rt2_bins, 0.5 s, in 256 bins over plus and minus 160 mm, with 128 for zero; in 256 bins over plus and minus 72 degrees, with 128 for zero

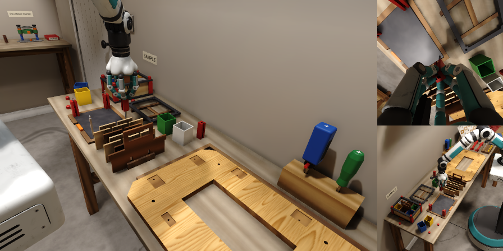R 563 344 148, 3 4 -100, -11 -99 -4, 14, tips 0 -17 147, 15 -4 145, 6 12 145, -7 12 144, -15 -4 145. Base. Camera 118 -327 484, 68 54 -51, 65 -76 7

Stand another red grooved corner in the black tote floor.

0 128 127 76 128 128 128 223 129 129 127 128 127 127 128 128 129 127 128 129 128 127 129 128 128 128
